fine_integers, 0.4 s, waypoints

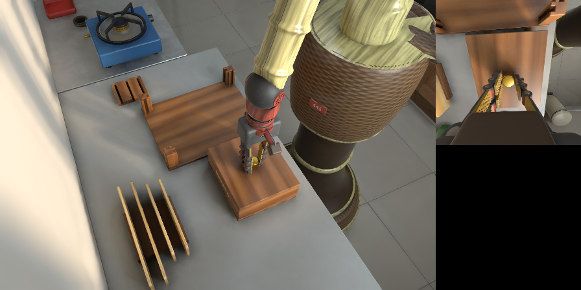R 489 -11 102, 0 0 -100, -92 39 0, 28. Base. Camera 935 281 917, -42 -40 -82, -69 72 0
48878,-1133,10157,17357,-26160,20,2795,0,0,0

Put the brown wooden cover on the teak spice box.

48852,-1132,9722,17365,-26167,36,1916,6,9,1
